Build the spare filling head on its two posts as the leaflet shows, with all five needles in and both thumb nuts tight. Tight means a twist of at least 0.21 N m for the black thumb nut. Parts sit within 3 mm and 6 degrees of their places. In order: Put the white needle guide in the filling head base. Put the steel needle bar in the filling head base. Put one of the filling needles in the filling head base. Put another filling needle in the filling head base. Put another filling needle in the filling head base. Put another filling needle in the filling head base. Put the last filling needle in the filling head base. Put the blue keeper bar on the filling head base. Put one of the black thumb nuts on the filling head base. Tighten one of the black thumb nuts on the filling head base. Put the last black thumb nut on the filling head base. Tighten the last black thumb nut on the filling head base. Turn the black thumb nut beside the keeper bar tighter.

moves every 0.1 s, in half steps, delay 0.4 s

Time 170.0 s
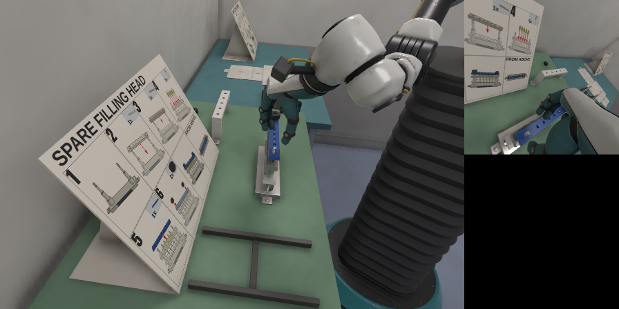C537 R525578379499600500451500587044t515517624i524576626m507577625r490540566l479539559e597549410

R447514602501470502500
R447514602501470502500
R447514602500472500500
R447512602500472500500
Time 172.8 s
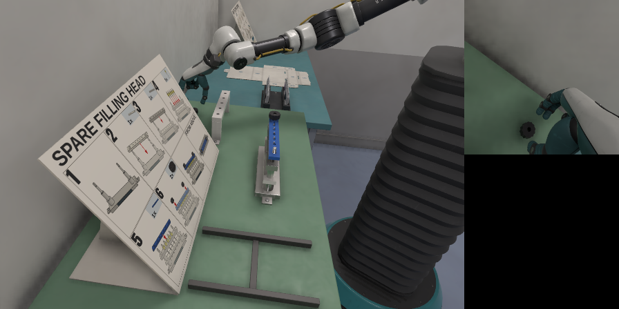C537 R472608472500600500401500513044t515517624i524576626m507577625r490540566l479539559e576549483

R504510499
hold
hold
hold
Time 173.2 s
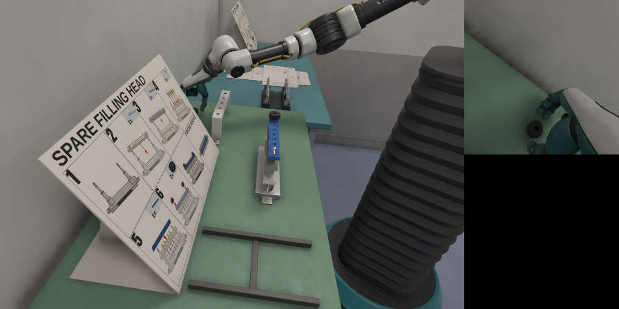C537 R471615471500600500401500513044t515517624i524576626m507577625r490540566l479539559e575550476

hold
hold
R507494499
hold
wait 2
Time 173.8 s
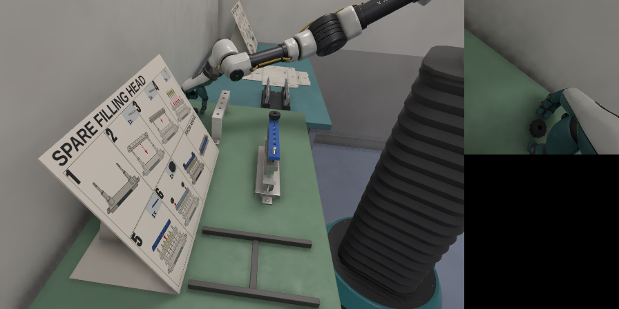C537 R471616471500600500401500513044t515517624i524576626m507577625r490540566l479539559e575550476

R504494499t500505500i500494499m500495500
hold
Ri500495500m500495500
Rt500503500i500496500m500495500
Rt500503500m500495500
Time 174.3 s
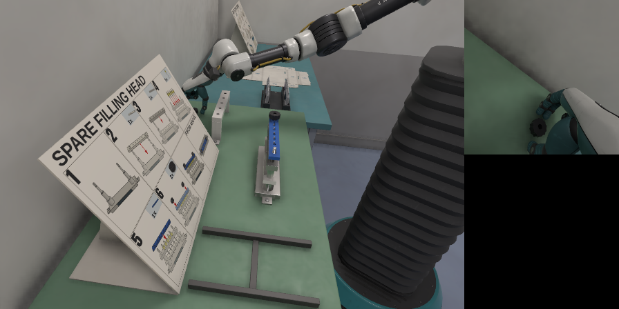C537 R472616471500600500401500513042t515518624i524575625m507575625r490540566l479539559e575550476

Rt500503500i500496500m500495500
Rt500503500i500496500m500495500
Rt500504500i500496500m500495500
Rt500499500i500496500m499500500
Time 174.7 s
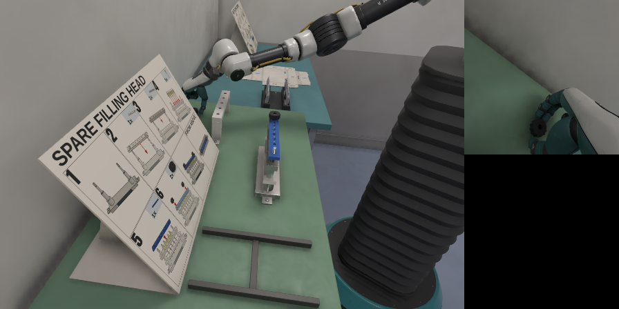C537 R472616471500600500401500513031t515523624i524569625m506568625r490540566l479539559e575550476

Rt500501500i500501500m500499500
Rt500506499i499499500m500497499
Rt501513498i499496499m500494498r500500497l501500497
R504486499t501511498m500495498
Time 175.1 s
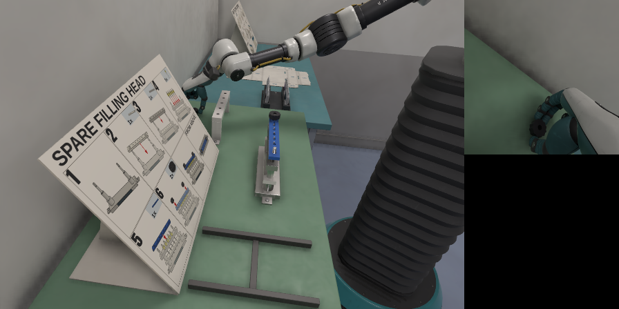C537 R472616471500600500401500513026t515524624i524565625m506565626r490540566l479539559e575550476

R504470499t501511498i500494499m500494498r500500497
R507444496m500493498r500500497l501501497
R513420487500496500500
R524412467500490500500t500512497i499494498r500500497
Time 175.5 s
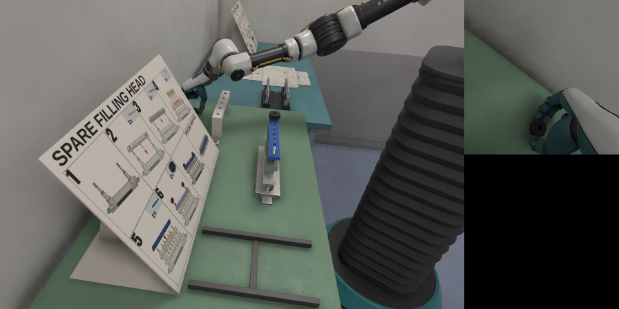C537 R472616471500600500401500513024t515526624i524565625m506564625r490540563l479539557e575550477

R537422441500482500500t501514496i499494498m499493497r500500497l500500498
R550440419500476500500t501515496i499493498m499492497l500500498
R555454407499474498500r500501498
R557462403499472498500l500501499
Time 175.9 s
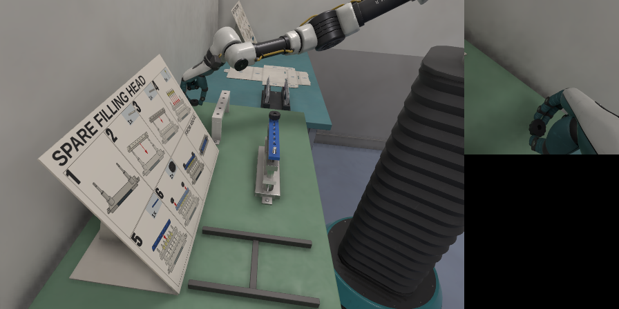C537 R473603468500600500400499510023t515526625i524564626m507564626r490540560l479540554e577547488

R557466403499472498500r499501499l500501499
R557466400499472498500
R557466400499472498500i498493498m500493497r499501499l500501499
R557466400500472500500
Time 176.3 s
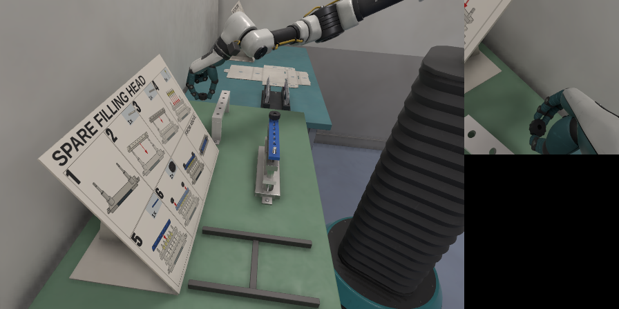C537 R483593452499600500400499493023t515526624i524564625m506563625r491541558l479540552e579545495

R557466403500472500500
R557466403500472500500r500502499
R556466401499472498500
R557466400499472498500
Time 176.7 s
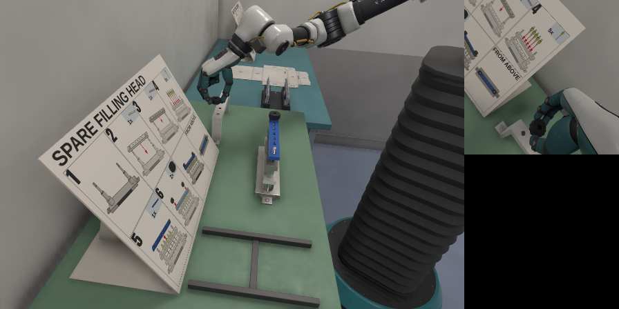C537 R495587432500600500403500474023t515526624i524564625m506563625r490542557l478541551e580550491

R557466403500472500500
R559464402500470500500
R557466403500472500500
R555466404500472500500
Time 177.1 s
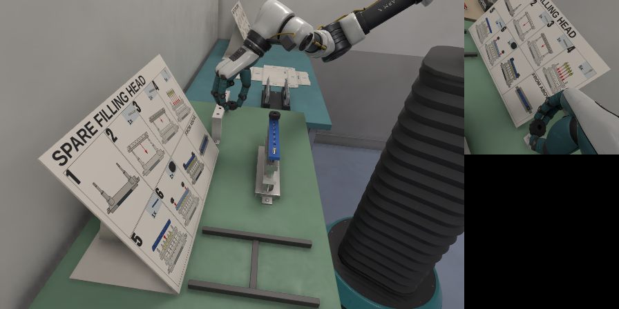C537 R506581413500600500410500456023t515526624i523564625m506563625r490543556l478542551e582558478

R557466403500472500500
R554474408500474500500
R550490416500476500500
R538510440500482500500
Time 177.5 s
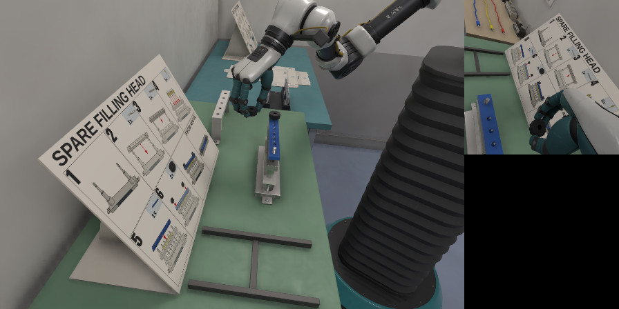C537 R517575393500600500420500439023t515526624i523564625m506563625r490543556l478542551e587564458

R521524466500490500500
R509524489500476500500
R503512500500440500500
R501500502500408500500
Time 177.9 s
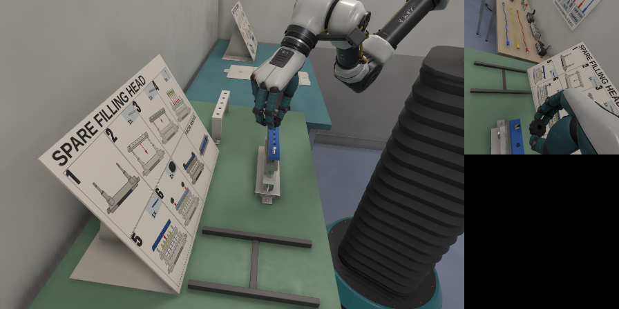C537 R526573377500600500432500427023t515526624i523564625m506563625r490543556l478542551e593565441

R501496502499396498500
R503494500499394498500
R503494500499394498500
R503492500497394500500
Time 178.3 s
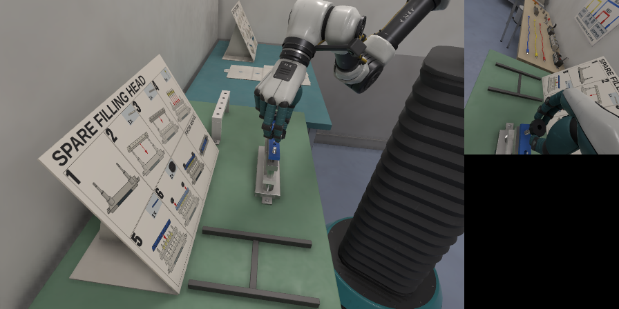C537 R527577376499600501461501408023t515526624i523564625m506563625r490543556l478542551e588563445

R503494500497400500500
R506494501499416498500
R506494501500450500500
hold
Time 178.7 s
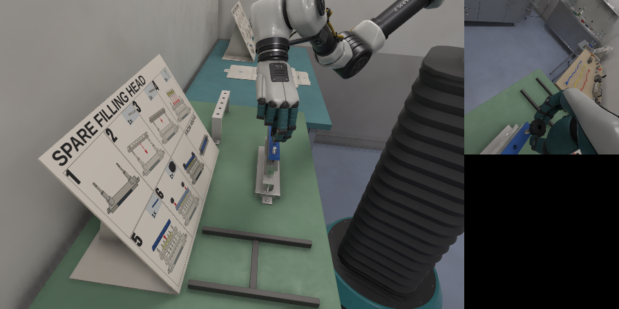C537 R527577376500600501532501405023t515526624i523564625m506563625r490543556l478542551e578551440

hold
hold
hold
hold
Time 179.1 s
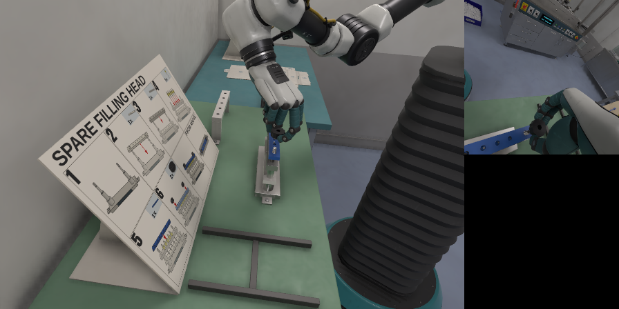C537 R527577375500600500566500425023t515526624i523564625m506563625r490543556l478542551e575542431

hold
R500498500
hold
hold
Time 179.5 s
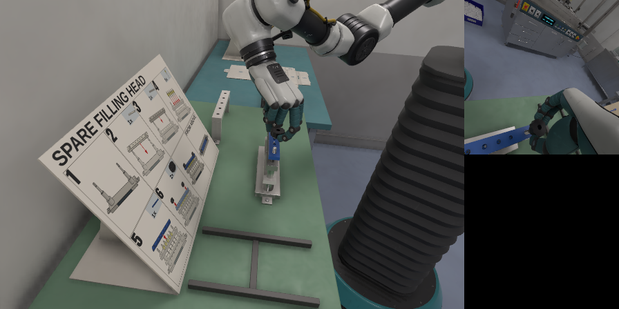C537 R527577376500600500566500425023t515526624i523564625m506563625r490543556l478542551e575542431

hold
R504506499500500500500
R504518499
R504524499500500497500
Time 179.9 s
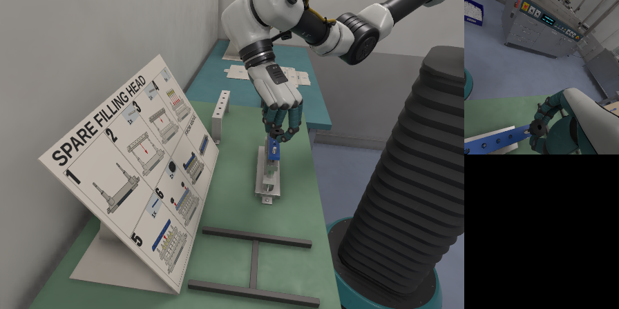C537 R527577375500600500566500425023t515526624i523564625m506563625r490543556l478542551e575542431

R504522499500502497500
R504518499499512498500
R506516501500520500500t500514497
R504508502500518500500
hold
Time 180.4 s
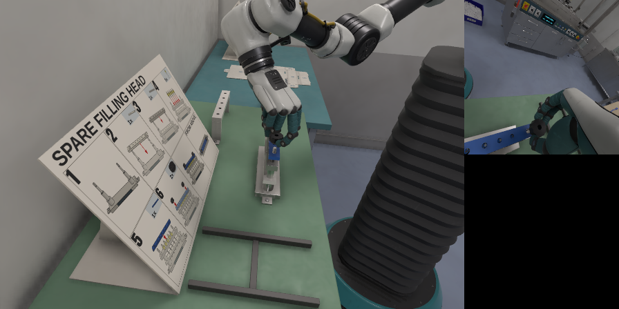C537 R527581375501600500566499424023t515526624i523564625m506563625r490543556l478542551e576542430

hold
hold
R503502500
R504508502
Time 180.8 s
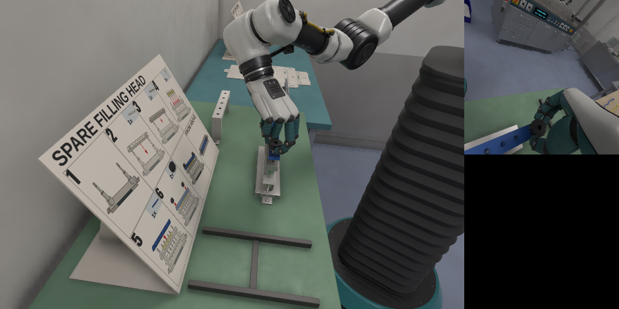C537 R527584375502600500557499418023t515526625i523564625m506563625r490543556l478542551e577546433

R504508502
hold
hold
R503498500501536502500
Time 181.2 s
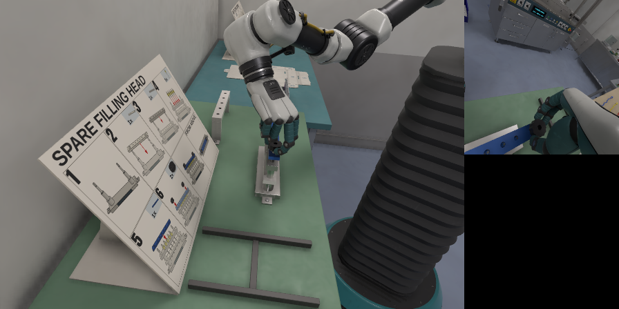C537 R527585375502600500557499418023t515526625i523564625m506563625r490543556l478542551e577546433

R503498500501574502500
R504498502500600500500
R504500502500608500500
R503500500500614500500
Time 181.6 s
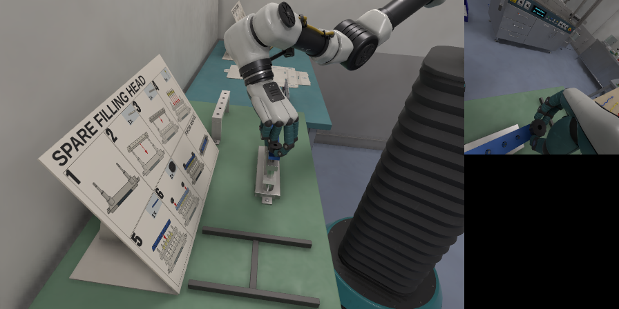C537 R527586375501600500551500414023t515526625i524564625m506563625r490543556l478542551e578548435

R504500499500616500500
R504498499500618500500t503514496m500493498
R503498500503616500500
R503500500503618500500
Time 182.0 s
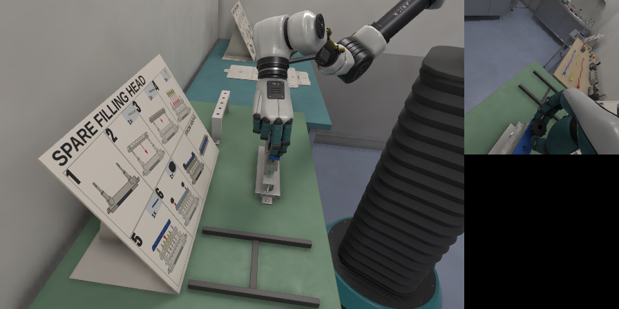C537 R527586375501600500482500402023t513526624i524564625m506564625r490543556l478542551e587562447

R504500499503616500500
R504500499503618500500
R504500499503616500500
R504500499504618499500
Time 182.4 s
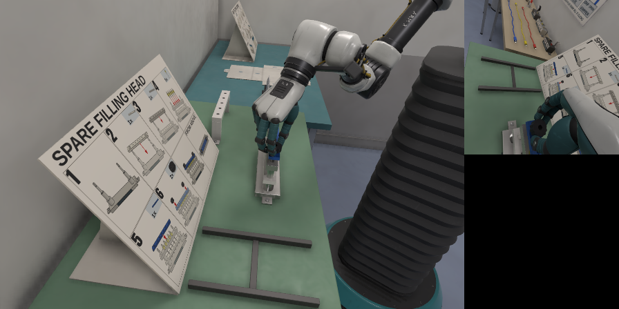C537 R527586375502600499417501444023t513526624i524564625m506564625r490543556l478542551e600569438

R504500499504618499500t504515497
R503498497504614499500
R503498497503610500500
R504498499503590500500
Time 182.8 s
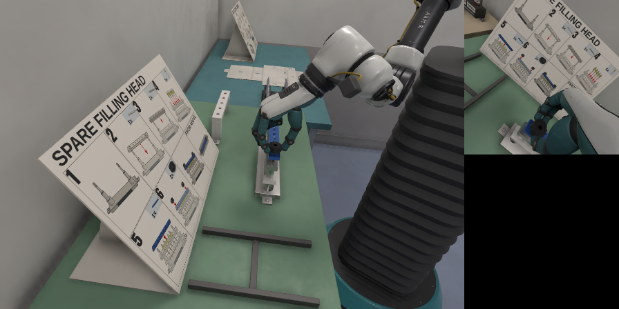C537 R527586375502600499402502520022t513526624i524564625m506564625r490543556l478542551e606565422

R504498499503550500500t505514496
hold
R504498499
hold
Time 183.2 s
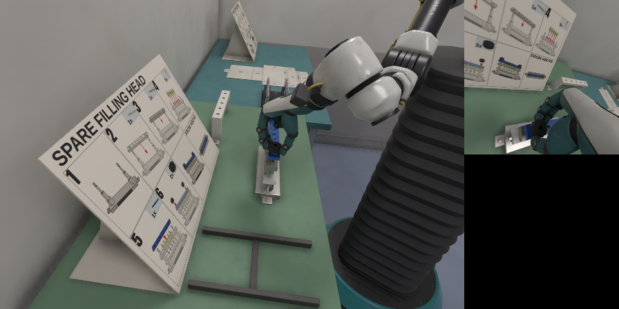C537 R527586375501600500439501580022t513527624i524564625m506564626r490543556l478542551e600551409

Rt504511498i499494499m500494498
Rt501504499i500498499m500498499
R503498497498498501500t499499500i500501500m500501500
Rt499497500i500503500m500503500
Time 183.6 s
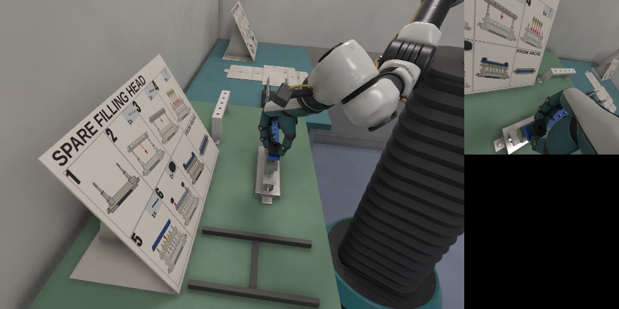C537 R527586376501600500446500584022t514527624i524564625m506564626r490543556l478542551e599548408

R503498497499492498500t500495500i500504500m500504500
R502498499499462498500
R503498500498426501500t500499500m500502500
R505498503498400501500
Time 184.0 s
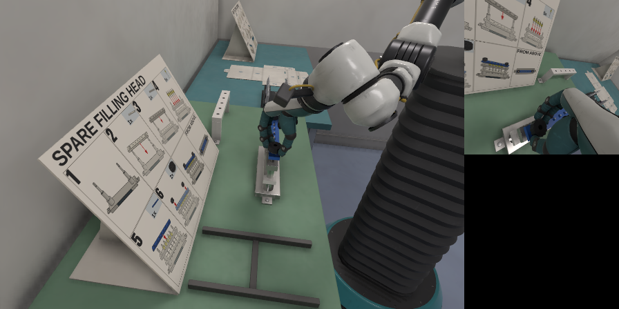C537 R527586375501600500445500584026t514525624i524566626m506566626r490543556l478542551e600549408

R505496503498386501500t501501500i500501500m500502500r500499502l500499502
R503494503498382501500r500500503l501498503
R501496502498380501500i500501500r500499504l500498505
R500496500498380501500m500500499r500497504l500499503
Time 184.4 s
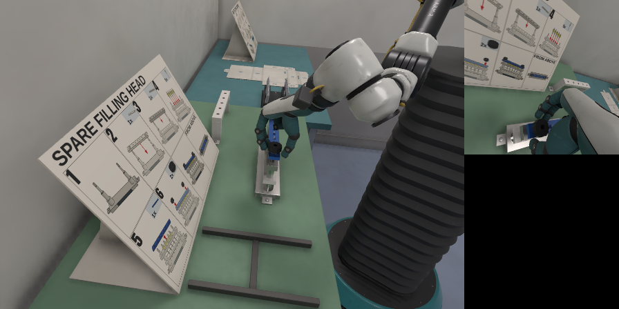C537 R527587375502600500415502553032t514522624i524569625m506570626r490543556l478542551e605559415

R503496500497382500500r500497504
R503496500497380500500r500498504l501500502
R503496500497380500500r500500502
R503496500497378500500r500500502
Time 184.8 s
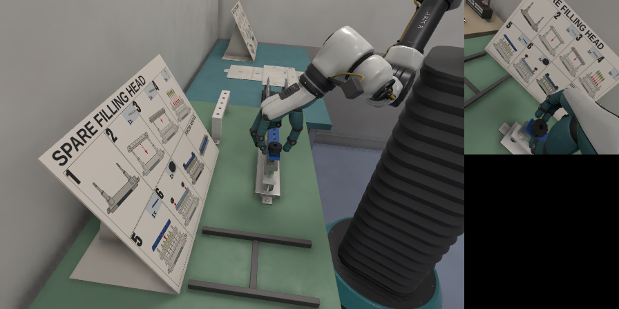C537 R527586375501600500403502475033t514522624i524570625m506571626r490541560l478539555e605569430

R503494500496380498500r500500502l500500502
R501494502497382497500
R501494502497384497500r500501501l500500502
R501494502496392498500
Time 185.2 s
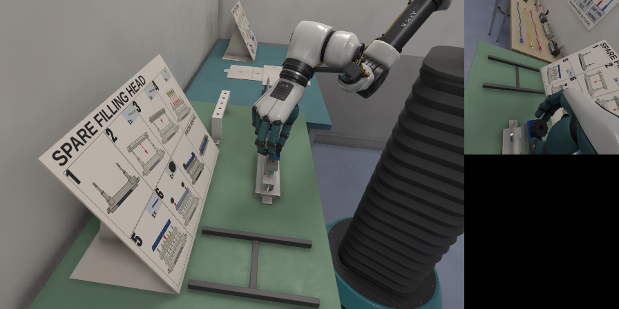C537 R527587375501600501453501412033t514522624i524570625m506571625r490540564l479539557e593566445

R503496500497406500500
R503496500499416498500
R504494499499436498500
R504492502500466500500
